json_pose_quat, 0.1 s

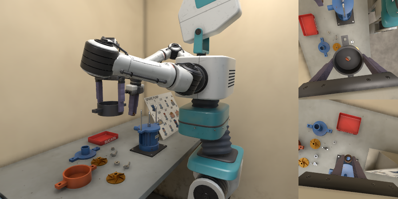R 460 2 203, 13 1 -99, 6 -100 0, 31. L 369 285 291, 0 0 -100, -100 2 0, 110. Base. Camera -190 880 457, 51 -84 -16, -85 -52 1
{"right": {"position": [0.460, 0.002, 0.203], "rotation": [0.001, -0.997, -0.030, -0.066], "gripper": 0.031}, "left": {"position": [0.369, 0.285, 0.291], "rotation": [0.000, -0.700, 0.714, 0.001], "gripper": 0.110}, "base": [0.000, 0.000, 0.000]}

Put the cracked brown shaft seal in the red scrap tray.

{"right": {"position": [0.504, 0.005, 0.172], "rotation": [0.005, -0.994, -0.043, -0.101], "gripper": 0.021}, "left": {"position": [0.369, 0.285, 0.293], "gripper": 0.100}}
